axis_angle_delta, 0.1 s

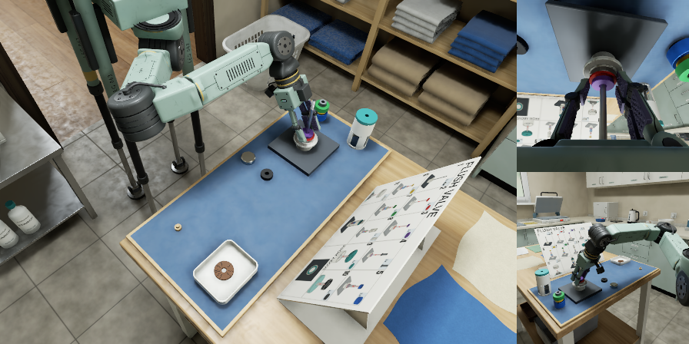R 649 183 87, 48 13 -86, -27 96 0, 44. Base. Camera 1074 -384 804, -44 41 -80, 64 77 5

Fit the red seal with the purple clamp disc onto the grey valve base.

position: 0.0 0.0 0.0; gripper: 5.9
base: 0.0 0.0 0.0
